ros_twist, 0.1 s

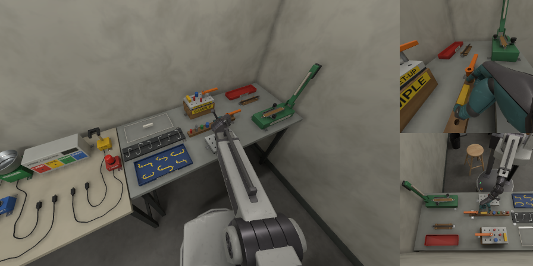R 738 -3 60, 64 28 -71, 40 -92 0, 40, tips 15 7 122, 15 88 122, 7 36 86, -8 31 78, -18 32 70. Base. Camera 30 167 784, 63 -3 -78, -5 -100 0

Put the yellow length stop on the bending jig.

twist: {linear: {x: 0.001, y: -0.003, z: -0.052}, angular: {x: 0.00, y: 0.00, z: 0.00}}
gripper: {position: 0.040}
thumb: {thumb_x: 0.000, thumb_y: 0.000, thumb_z: 0.000}
index: {index_x: 0.000, index_y: 0.000, index_z: 0.000}
middle: {middle_x: 0.000, middle_y: 0.000, middle_z: 0.000}
ring: {ring_x: 0.000, ring_y: 0.000, ring_z: 0.000}
little: {little_x: 0.000, little_y: 0.000, little_z: 0.000}
cmd_vel: {linear: {x: 0.000, y: 0.000}, angular: {z: 0.00}}
